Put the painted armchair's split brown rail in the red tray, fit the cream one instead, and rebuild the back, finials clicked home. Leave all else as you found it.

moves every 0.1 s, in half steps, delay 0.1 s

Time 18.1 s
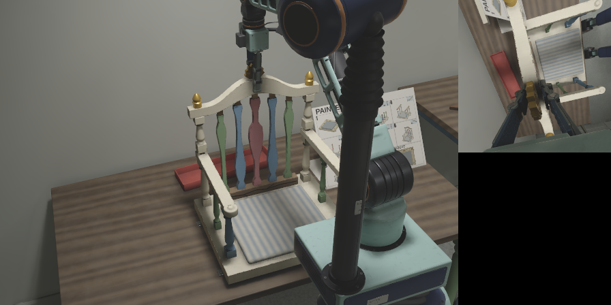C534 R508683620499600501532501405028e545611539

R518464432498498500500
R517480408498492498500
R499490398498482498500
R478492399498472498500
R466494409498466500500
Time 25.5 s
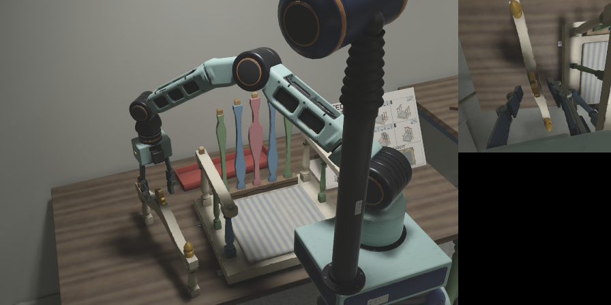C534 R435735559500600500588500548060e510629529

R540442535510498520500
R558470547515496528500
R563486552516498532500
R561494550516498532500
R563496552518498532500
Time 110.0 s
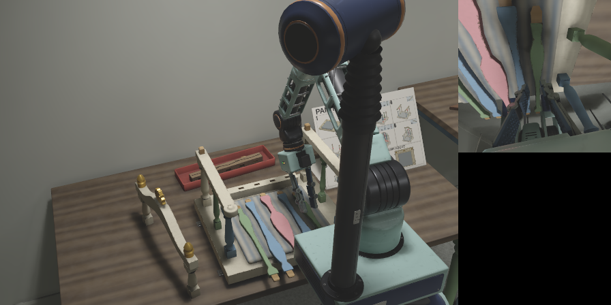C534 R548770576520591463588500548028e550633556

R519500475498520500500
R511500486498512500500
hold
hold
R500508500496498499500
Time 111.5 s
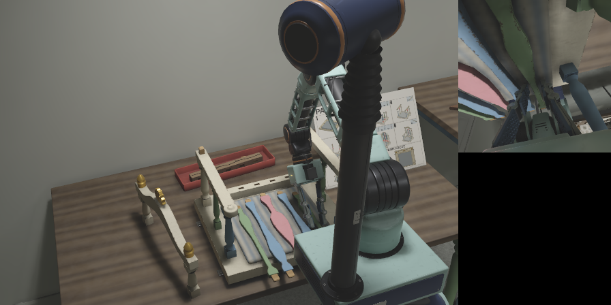C534 R553780569519582446594500533028e552647564

hold
R500500500500500500500
hold
hold
hold
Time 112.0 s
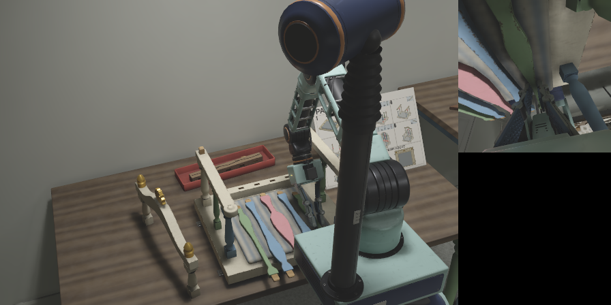C534 R553780569518582446594500533013e552646564

R500496502
R498482510504500501500
R495466523512500502500
R490450547521500506500
R483438564531500508500
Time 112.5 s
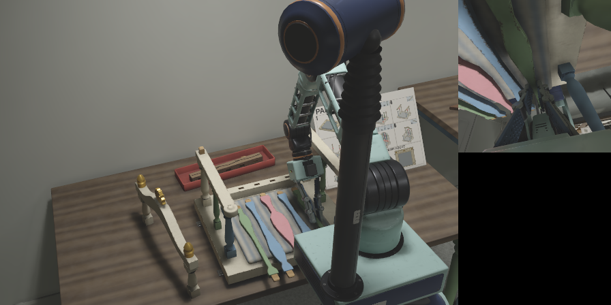C534 R552776572518585450594500533013e552642562

R479434569535502507500
R480436565536502505500
R481438563537502508500
R483442562537502508500
R484444558537502508500
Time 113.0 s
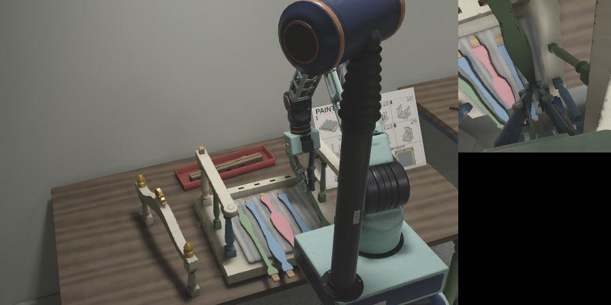C534 R547759590510597480595496531013e555623549

R483448554537502510500
R482452547537502510500
R482454545536502512500
R485458542534500511500
R487460542536498512500
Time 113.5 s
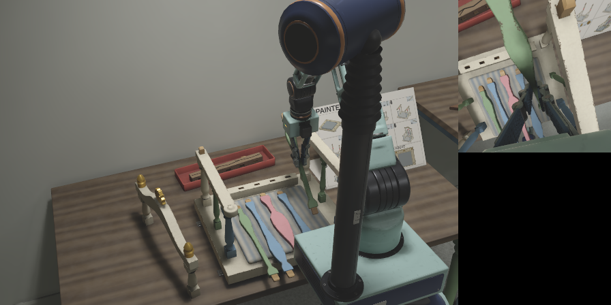C534 R542744604501599515596495527013e557610536

R489466541536498514500
R490470537536498514500
R491476535534498513500
R493478535534496513500
R493484533536494514500
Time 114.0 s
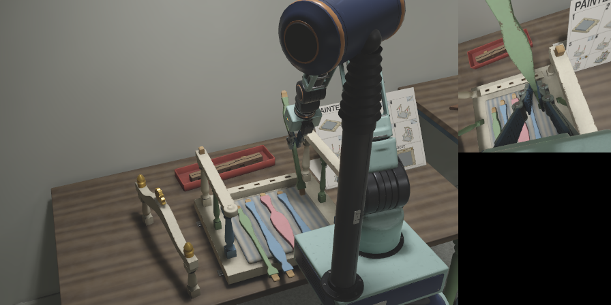C534 R539735615489588547596498528013e561605529

R493488533536496514500
R492492531534496513500
R492496531534496513500
R493502525529496510500
R496508518521498506500
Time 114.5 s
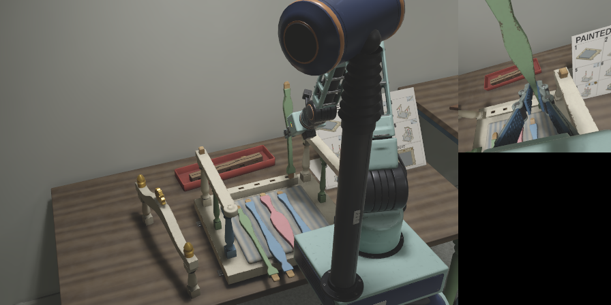C534 R537732624476566571595500531013e566608535

R498516508511500504500
R500522502
R500516500
hold
hold
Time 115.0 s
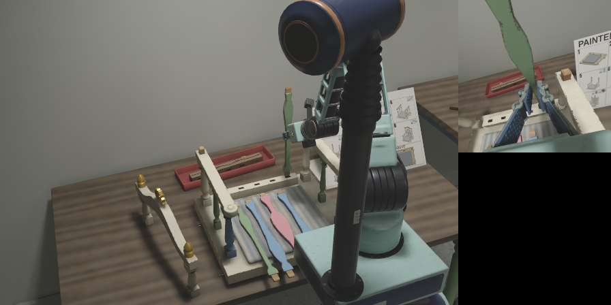C534 R537736626474557577595500532013e566614542

R500500500
hold
R502504500502500500500
R502508500
R504512501
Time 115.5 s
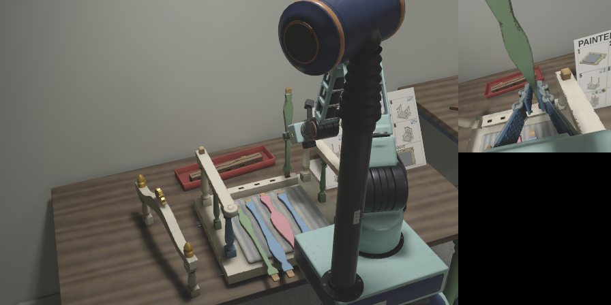C534 R537737626474557578595500532013e566614543

R502510500
R500510498
R500512500502500500500
R500512500
R500510500
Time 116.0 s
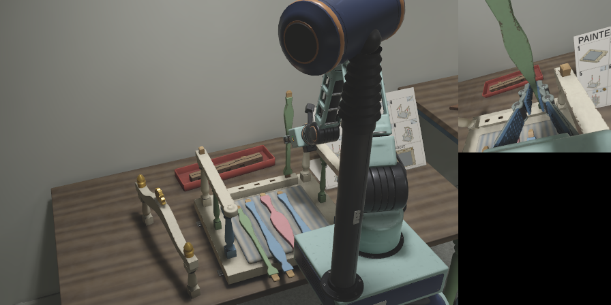C534 R537740626474556578595500532013e566617545

R500510500
R500512500
R500512500
hold
R500502500
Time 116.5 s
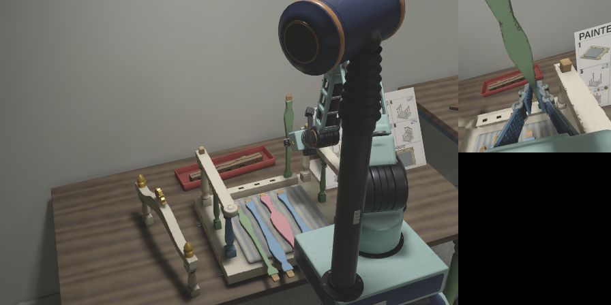C534 R537743626474556578595500532013e566619548

hold
hold
R500502500500500500516
hold
hold
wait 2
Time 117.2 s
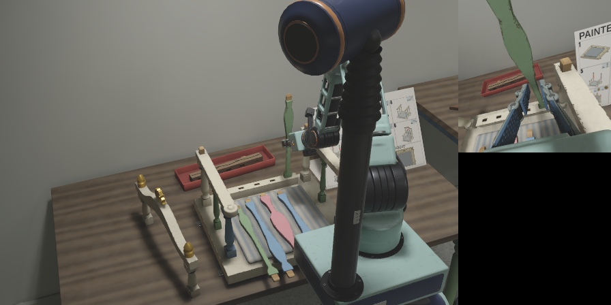C534 R537743626474556578595500532029e566620548

hold
R501498496498500498500
R505490487491500496500
R508482473483500494509
R513478456475500493500
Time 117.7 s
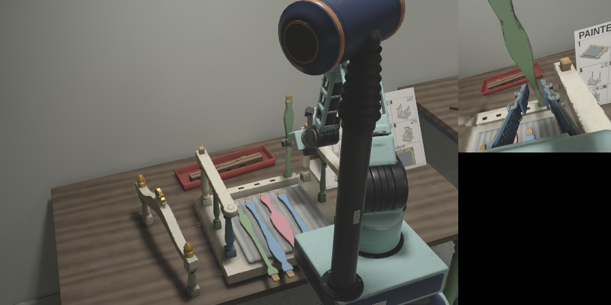C534 R538743625474559577595500532029e566618546

R513484446469500490500
R509504445466500489500
R503526446464500488500
R503536447464500488500
R503534447464500488500
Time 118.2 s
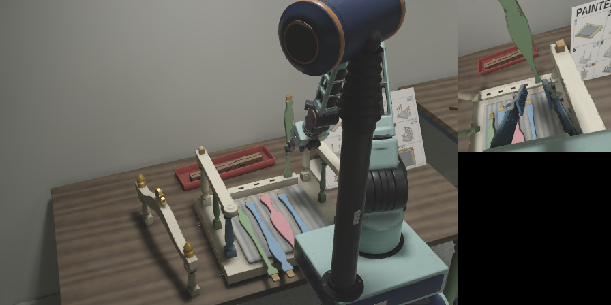C534 R540742611481580557595500532038e566607534

R503534447464500488500
R503534447464500486500
R501536445464500486500
R501534447464500488500
R503534447464500488500
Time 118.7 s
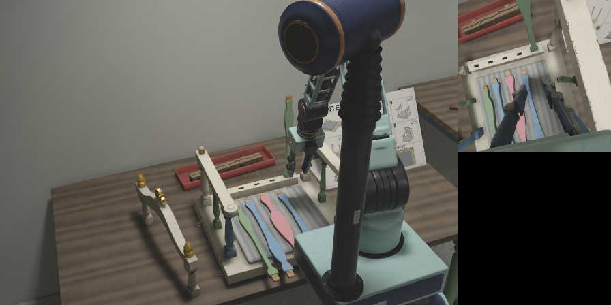C534 R541752596492596526595500532038e561609535

R503534447466500489500
R503534447466500489500
R503534446464500488500
R503534447464500488500
R503532447466500489500
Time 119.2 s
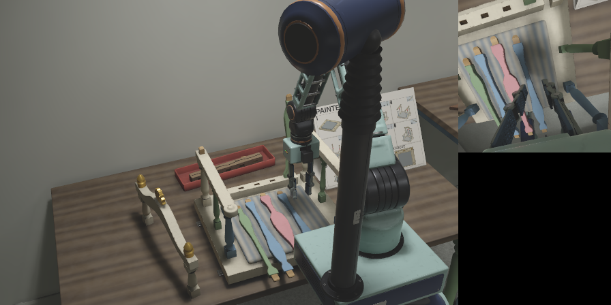C534 R542761581503600492595500532038e556617543

R503532447466500489500
R502530451468500489500
R500522463475500491500
R499514475483500494500
R500506488
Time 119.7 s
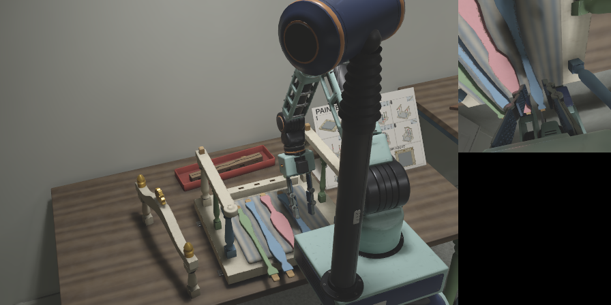C534 R542769568513592463595500532038e551629553

hold
hold
R500510500496500499500
R500520498491500496500
R498532498485502495500
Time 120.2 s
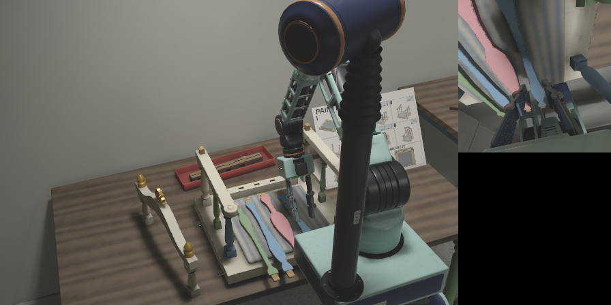C534 R542771567514590459595500532038e551632555

R498538498481502494500
R500534498483500494500
R500524498489500496500
R500512498
hold
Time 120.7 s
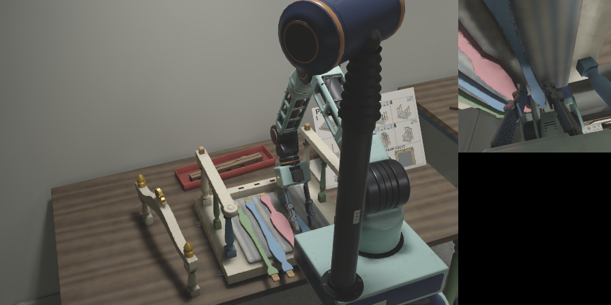C534 R542779566518582446595500532038e548646563

R500500500
hold
hold
R500500500500500500462
hold
hold
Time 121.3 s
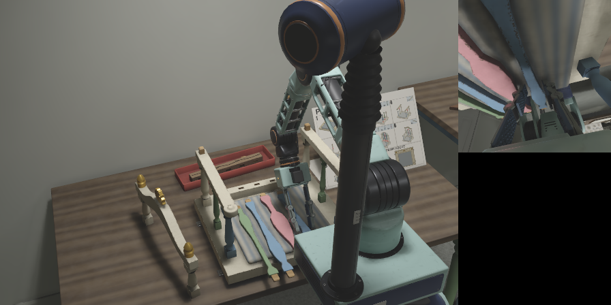C534 R542780566518582446595500531038e548646563

hold
hold
hold
R499492506502498502500
R497474516505498503500
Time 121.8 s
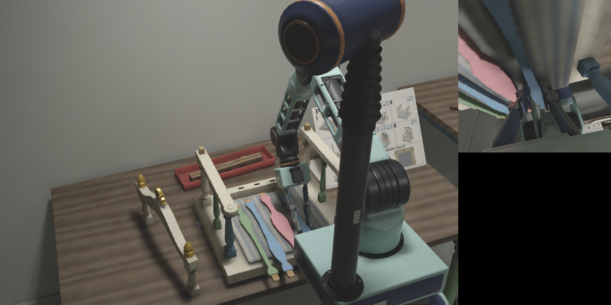C534 R542780566518582446595500531025e548646563

R491456533515500505500
R483442554527500510500
R478436567532500513500
R477434569534500513500
R478438565534500513500
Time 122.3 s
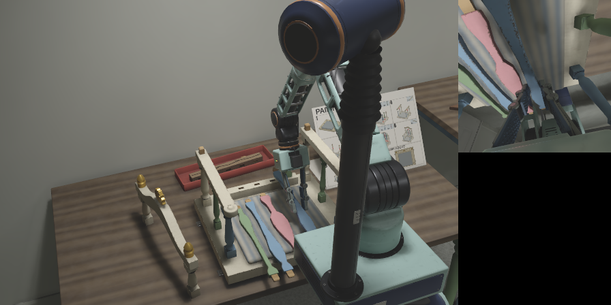C534 R539767577512592463595501532025e551632555

R479440561534498513500
R482442558534498513500
R483446554534500513500
R483448552536500514500
R484450550536500514500
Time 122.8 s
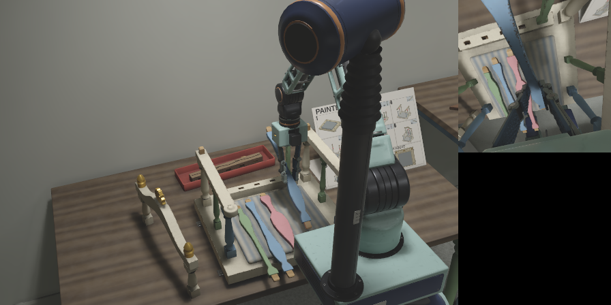C534 R533751594499600495594502533025e556616543

R484454546536500512500
R485460542536500512500
R486464540536500512500
R486468536534500511500
R486472536534500511500
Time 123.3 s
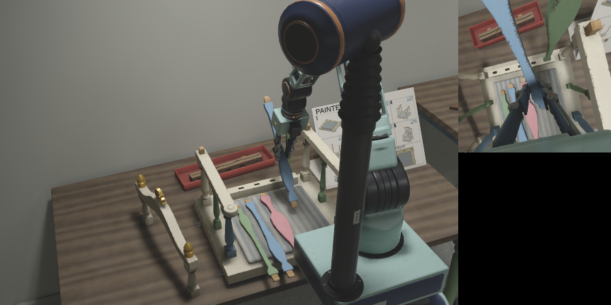C534 R529739606487595529594502534025e559607531

R489478534537502510500
R489482532536502512500
R488486530536502512500
R490490531536502512500
R489494532536502512500
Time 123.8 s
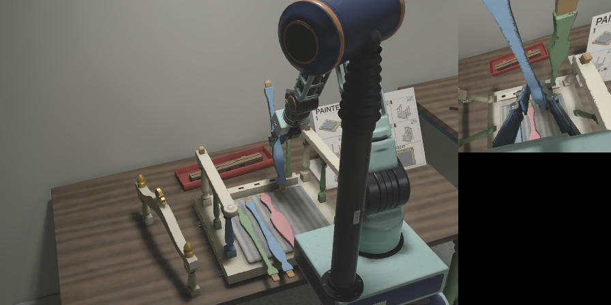C534 R526733615478578559594501533025e557605528

R492498527531502510500
R494504519525502507500
R496512511515500505500
R497520505508500502500
R499518504
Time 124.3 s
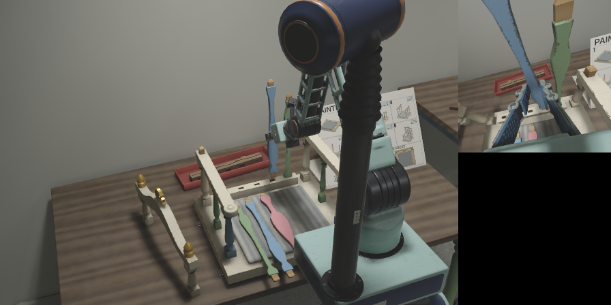C534 R524734621474558577595500532025e552611536

R500510500
R500502500
hold
hold
R500502500500500502500
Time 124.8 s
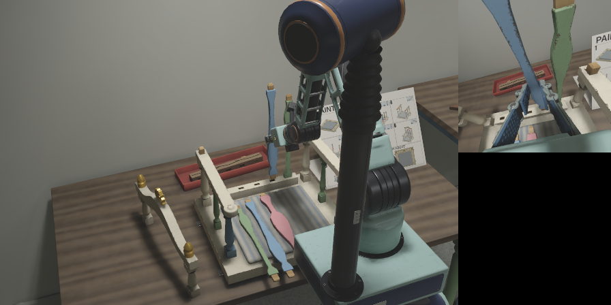C534 R523736622474557578595500532025e551614538

R500506498
R500510498502500502500
R500512498502502502500
R500512500
R498510500
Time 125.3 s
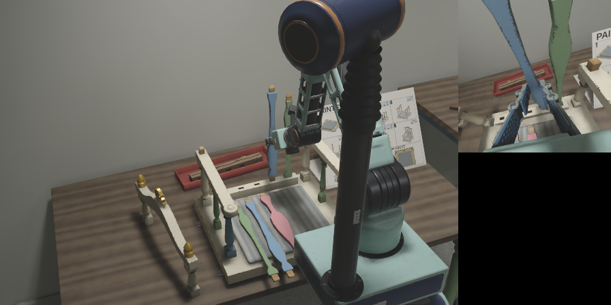C534 R524739621473556578595501531025e551615540

R500510500
R500510500
R500510500
R500512500
R500512500
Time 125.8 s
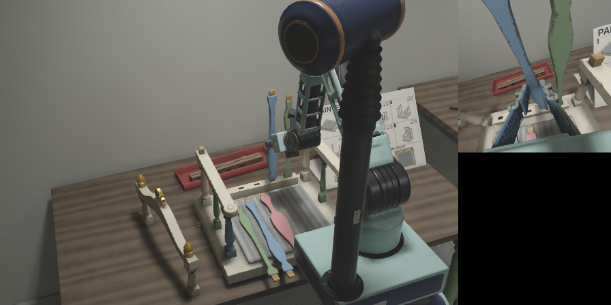C534 R524741621473556578595501531025e550618542

R500510500
R500506498
hold
hold
hold
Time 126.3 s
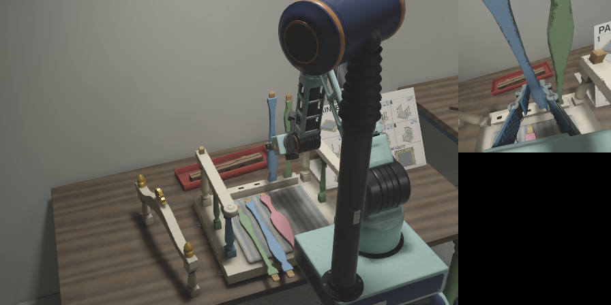C534 R524743621473556578595501531025e549619544

R500502500500500500513
hold
hold
hold
R500498498498500500500
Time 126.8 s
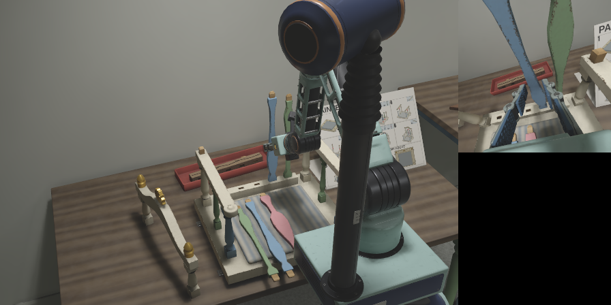C534 R524743621473556578595501531038e549619544

R505490487490500498500
R508482471483498494517
R513478456475498493500
R513484446468498489500
R510506443466498489500
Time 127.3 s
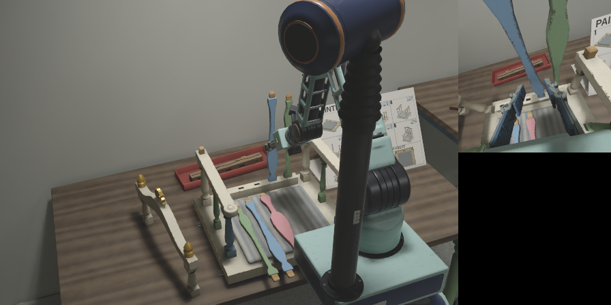C534 R526740614475568569595502532053e553612537

R505526446464498488500
R503534447464500488500
R503534447464500488500
R501534447464498486500
R501536447464498486500
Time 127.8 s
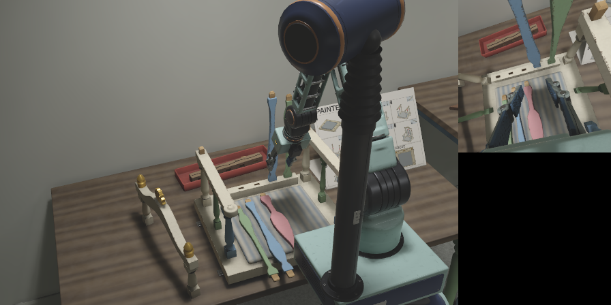C534 R527747599484590541595502532055e554607530

R501534447464500488500
R503534447466500489500
R503534447466500489500
R501534447464500488500
R501532447464500486500
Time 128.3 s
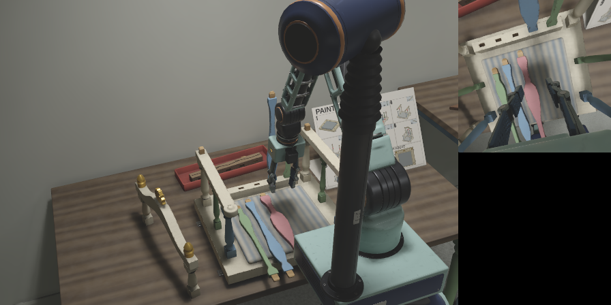C534 R528756584495599509595502532055e550611535

R503532446464500486500
R503534446464500486500
R503534447466500489500
R501532447466500489500
R502528451468500487500
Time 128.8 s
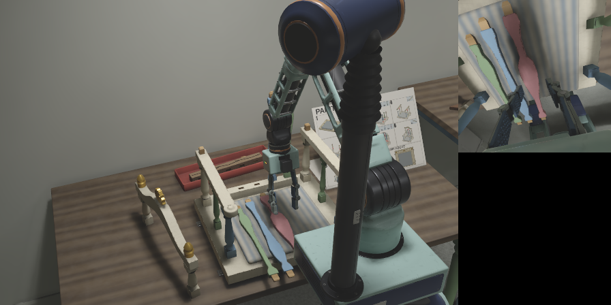C534 R528766569507597476595501532055e545622545

R501522464475500491500
R501516476485500495500
R500506488492500498500
R499502496
hold
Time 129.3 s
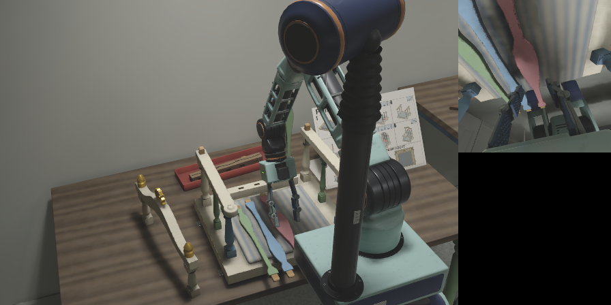C534 R529770562514591460595500532055e541631551

hold
R500508500496500499500
R500520498491500496500
R498534498485500495500
R498540498481500494500
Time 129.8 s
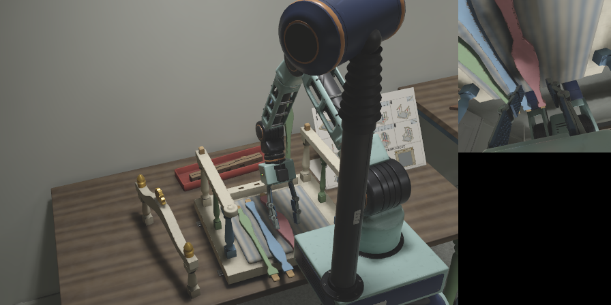C534 R528773562515588455595500532055e540634553

R501534496485502495500
R500524498491502496500
R500512498494500499500
hold
hold
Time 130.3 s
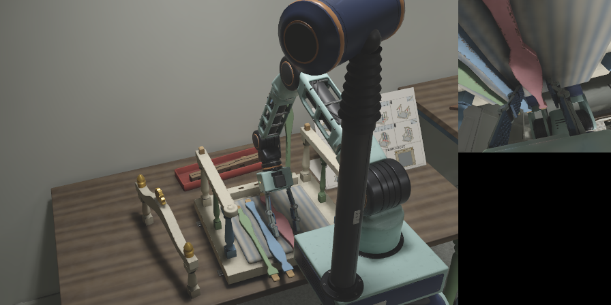C534 R528780561518582445595500532055e538647559

R500500500502500500460
R500500500500500500460
R498500500500500500460
R500502500500500500460
R500502500500500500490
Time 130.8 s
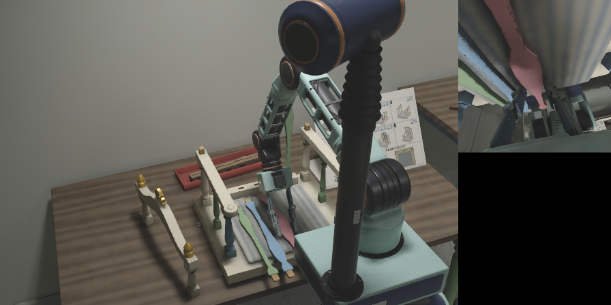C534 R528780561518582446595500532041e538647559

R500502500500500500490
R500498502500500500490
R498486510504500501500
R496470520509500504500
R490452539518500510500
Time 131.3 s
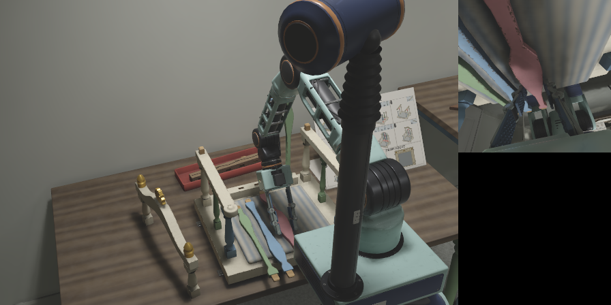C534 R528778562517583448595500532040e538646559

R482442558526498514500
R481438563529498516500
R481440563529498516500
R481442559529498516500
R482444558531498517500
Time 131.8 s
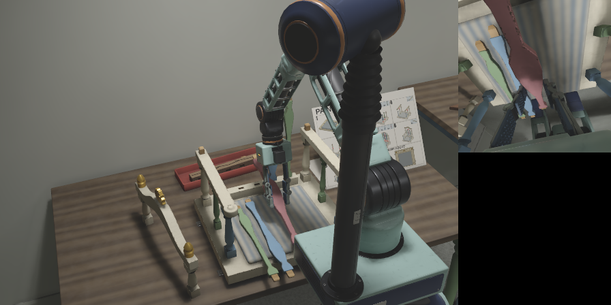C534 R523762578505595471594505534040e544628550

R483446554531498517500
R484448550531498517500
R484452550531496517500
R486454548532498515500
R487456544534498513500
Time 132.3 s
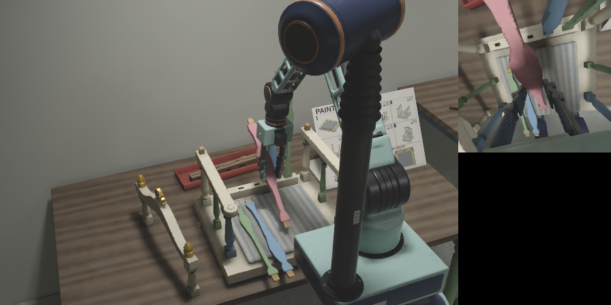C534 R519748592490599500592509539040e552614540

R486460540534500511500
R486464538533502509500
R486468538533502509500
R487472534535502509500
R489476532535504509500
